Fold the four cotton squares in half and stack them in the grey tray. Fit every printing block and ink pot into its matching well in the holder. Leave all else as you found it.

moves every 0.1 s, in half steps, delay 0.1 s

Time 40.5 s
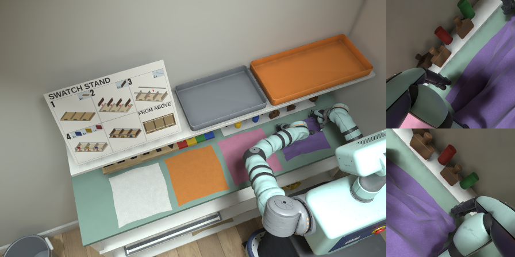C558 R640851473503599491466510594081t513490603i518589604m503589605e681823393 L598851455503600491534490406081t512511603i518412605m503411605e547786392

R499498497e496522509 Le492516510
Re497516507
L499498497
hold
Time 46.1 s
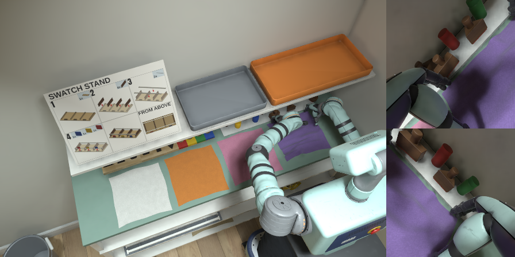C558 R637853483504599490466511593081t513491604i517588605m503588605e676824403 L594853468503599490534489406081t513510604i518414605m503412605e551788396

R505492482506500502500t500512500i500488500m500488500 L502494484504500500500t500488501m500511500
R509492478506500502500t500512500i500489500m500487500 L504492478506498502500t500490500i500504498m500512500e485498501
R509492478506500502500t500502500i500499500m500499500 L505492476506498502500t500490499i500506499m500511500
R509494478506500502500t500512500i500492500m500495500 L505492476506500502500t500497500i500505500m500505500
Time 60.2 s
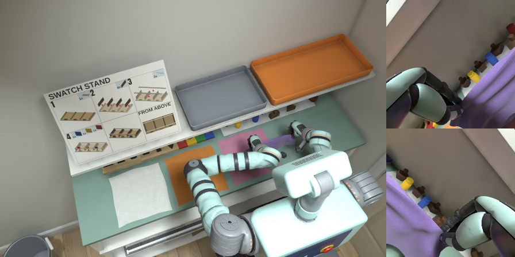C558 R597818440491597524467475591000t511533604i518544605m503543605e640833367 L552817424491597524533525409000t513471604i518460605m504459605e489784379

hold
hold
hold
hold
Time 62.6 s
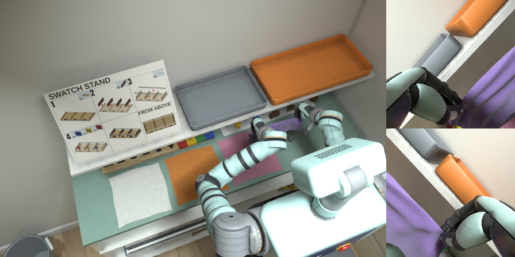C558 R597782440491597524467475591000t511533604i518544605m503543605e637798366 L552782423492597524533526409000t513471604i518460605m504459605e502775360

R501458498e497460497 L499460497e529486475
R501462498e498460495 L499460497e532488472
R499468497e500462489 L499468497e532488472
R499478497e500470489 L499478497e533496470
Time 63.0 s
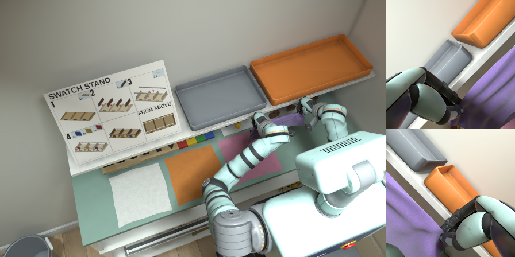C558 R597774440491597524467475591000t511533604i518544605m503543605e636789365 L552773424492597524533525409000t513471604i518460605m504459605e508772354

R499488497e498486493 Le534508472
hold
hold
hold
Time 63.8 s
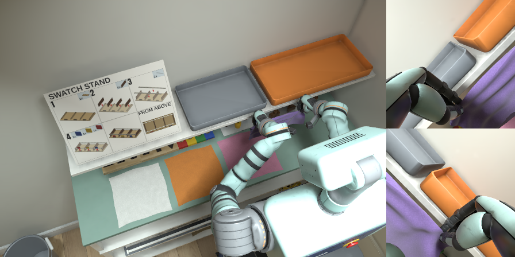C558 R597771440491597524467475591000t511533604i518544605m503543605e636785363 L551771424492597524533526409000t513471604i518460605m504459605e514772349

hold
hold
hold
L499496497
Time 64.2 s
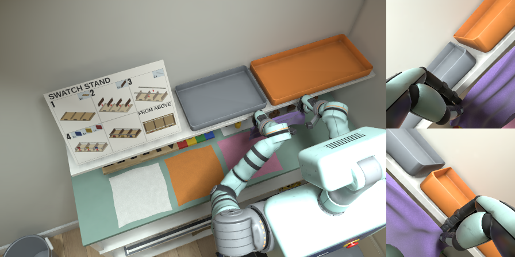C558 R597771440491597524467475591000t511533604i518544605m503543605e636785363 L552771424492597524533526409000t513471604i518460605m504459605e514772349

hold
hold
hold
R493490495502500501500e502498505 L493490495
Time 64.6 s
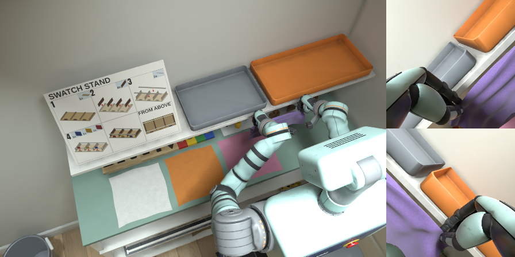C558 R597771440491597524467475591000t511533604i518544605m503543605e636785363 L552771424492597524533526409000t513471604i518460605m504459605e514772349

R486480492504500501500e506496513 L484480492502500501500e486498503
R473466487506500502500e512492526 L471466487506500502500e472494506
R462454483507500503500e509486538 L462454483507500503500e473496503
R458448482507500503500e486488535 L455450483507500503500e479500498
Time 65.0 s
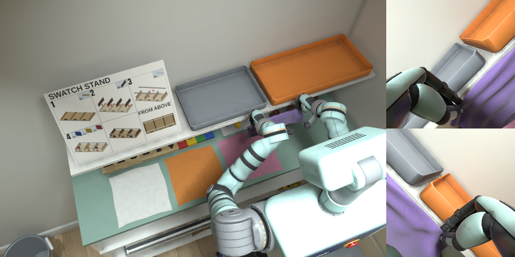C558 R592766438490596527468471590000t511533604i518544605m503543605e637784366 L547766422491596527533529410000t513471604i518460605m504459605e511772350

R458448482507500503500e476488534 L456450481509500504500e482500495
R458450482509500504500e479486537 L456450481509500504500e484500498
R458450482509500504500e481482540 L458450482507498503500e485498501
R458450482507500503500e475480542 L458450482507498503500
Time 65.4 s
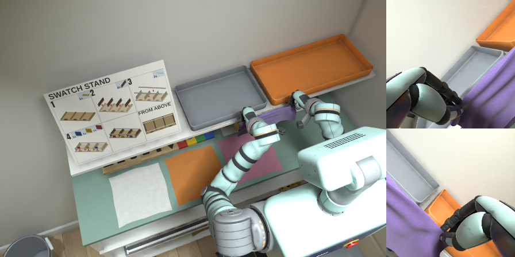C558 R583755435488594533469465588000t511533604i518544605m503543605e633781374 L537755419489594533532535412000t513471604i518460605m504459605e507772349

R458448482507498503500e473476543 L457450484509500504500
R457450484509498504500e470476540 L456452485509500505500
R456452485509500504500e469474542 L454452485509500505500
R454454487509500504500e469470542 L454454487509500504500
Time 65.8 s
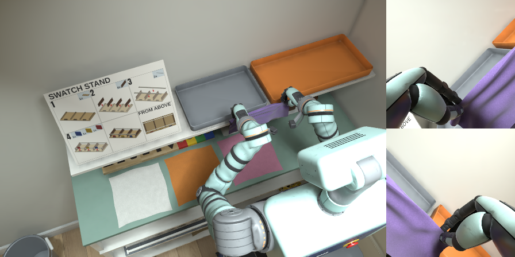C558 R573745432486591539469458585000t511533604i518544605m503543605e627776383 L528745416486591539531541414000t513471604i518460605m504459605e503771349

R452454490509500504500e471466542 L450454490509498504500
R452454492509500504500e472464541 L450456491509498504500
R453458495509500504500e474462539 L453458495509500504500e472490500
R454464502509498504500e482464536 L454462502511500504500e470490499
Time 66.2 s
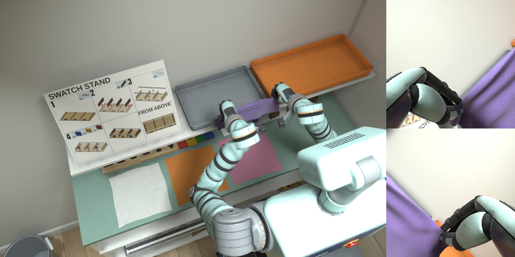C558 R562735431484587546471451582000t511533604i518544605m503543605e620769393 L517735414484588545530548418000t513471604i518460605m504459605e497768350

R459470512509498504500 L457470511509500504500e460484499
R465478525507500503500 L465480525507500503500e452478501
R469486537 L469488537e452474501
R471492547503498503500 L469492546504500501500
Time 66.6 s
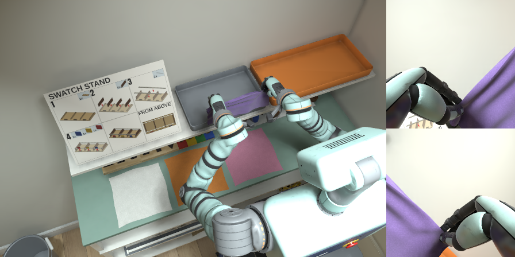C558 R553730435483584551472446579000t511533604i518544605m503543605e616761400 L507730419482584551529553421000t513471604i518460605m504459605e489765350

R474496552 L472496549504500501500
R477498553504500501500 L476498551504500501500
R478498552506500502500e515466527 L475498553504500501500
R478498552e516466525 L474498550506500502500
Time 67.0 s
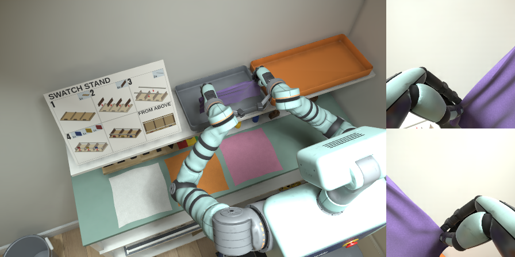C558 R547729447482583553472444578000t511533604i518544605m503543605e618755406 L501729431481583552528555422000t513471604i518460605m504459605e481759351

R479498550503498503500 L478498547
R481498549 L480500546
R484502547 L483502545
R487502546 L485502546e489476513
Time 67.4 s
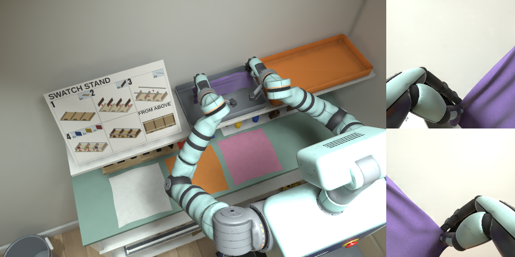C558 R541729458481582554472443577000t511533604i518544605m503543605e619748410 L495730442481582553528557423000t513471604i518460605m504459605e477754353

R487502544 L485502544e491476514
R488502543 L486502542e497478514
R488500543 L486502542e499478515
R488502543 L486502542
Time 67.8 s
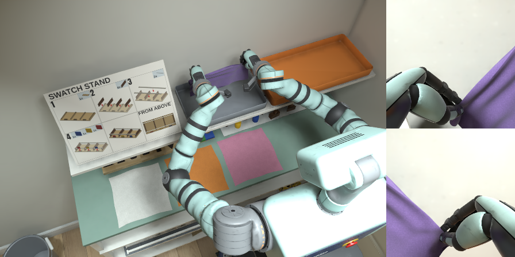C558 R538730469481582554472443577000t511533604i518544605m503543605e618743413 L492731452481582553528557423000t513471604i518460605m504459605e476749356

R488502543 L486502542
R488502543 L487504540
R489506539 L488506536
R491510529 L491510529
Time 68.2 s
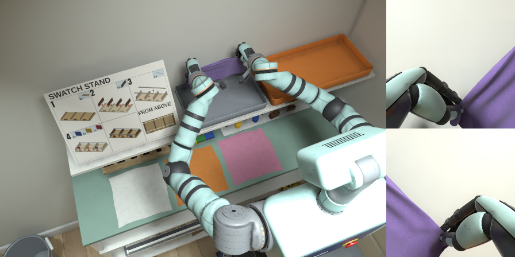C558 R534732478481582554472443577000t511533604i518544605m503543605e615738414 L488732462481582553528557423000t513471604i518460605m504459605e476744360

R493512523e494486504 L493514523
R496516516 L496518516
R498520510 L498520510
R499522508 L499520508
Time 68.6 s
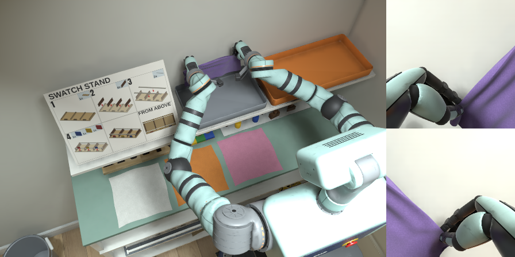C558 R532735483480582554472443577000t511533604i518544605m503543605e614736415 L486736467481582554528557423000t513471604i518460605m504459605e477743361

R499518508 L499520508
R500512506 L498514506
R501506503 L499506502
R502502501
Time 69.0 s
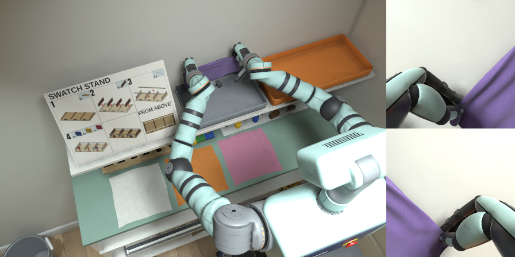C558 R532739486480582554472443577000t511533604i518544605m503543605e613737414 L486740469481582554528557423000t513471604i518460605m504459605e478744361

L501498496
hold
hold
hold
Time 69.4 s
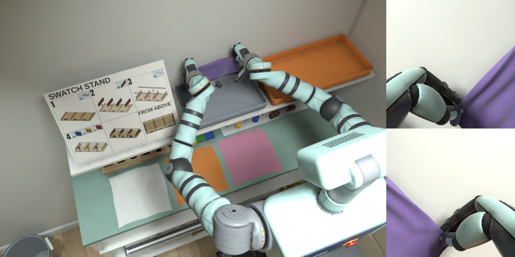C558 R531740486480582554472443577000t511533604i518544605m503543605e613737414 L486740469481582554528557423000t513471604i518460605m504459605e478744361

hold
R503498497
L503496497
R504496495
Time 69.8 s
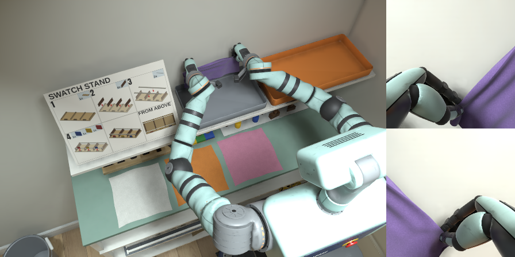C558 R532740486480582554472443577000t511533604i518544605m503543605e613737414 L486740469481582554528557423000t513471604i518460605m504459605e478744361

hold
hold
R503498499
hold
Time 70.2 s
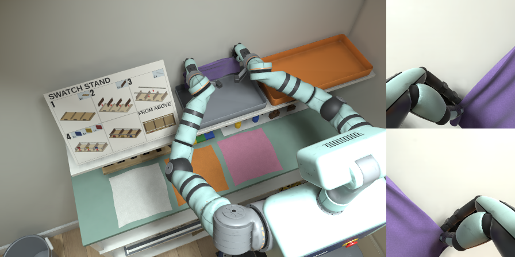C558 R532740486480582554472443577000t511533604i518544605m503543605e613737414 L486740469481582554528557423000t513471604i518460605m504459605e478744361

hold
hold
hold
R502500494 L501500496
R503504493 L503506493
